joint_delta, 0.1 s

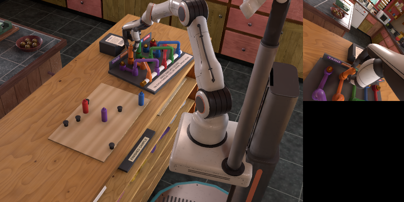R joints 54 37 86 26 31 -58, 548 -545 119, 1 -1 -100, 87 -50 1, 12, tips 21 43 176, 22 90 178, 9 63 99, -14 58 88, -31 58 79. Torso joints 575. Base. Camera 83 1125 1234, 15 -74 -65, -97 -23 5

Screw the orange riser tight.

R500500500498501502504t496497499i503502499m500500499r500500499l500500500 B500500500
